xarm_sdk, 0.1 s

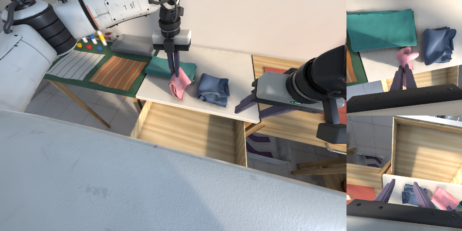R 381 -173 964, 29 0 -96, 0 100 0, 64. L 550 114 914, 0 -11 -99, 0 -99 11, 9. Base. Head 14 60. Camera 134 17 1276, 48 12 -87, 25 -97 0
right.set_servo_cartesian([381.3, -172.7, 963.9, 179.9, 17.0, 179.9])
right.set_gripper_position(423)
left.set_servo_cartesian([550.0, 113.8, 914.3, 173.8, 0.0, 0.1])
left.set_gripper_position(63)
base.move(0.0, 0.0, 0.0)
head.move(14.4, 60.2)

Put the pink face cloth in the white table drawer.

right.set_servo_cartesian([381.2, -172.8, 964.0, 179.9, 17.0, 179.9])
left.set_servo_cartesian([546.7, 102.1, 931.3, 176.3, 0.2, 0.1])
left.set_gripper_position(35)
head.move(14.2, 60.1)
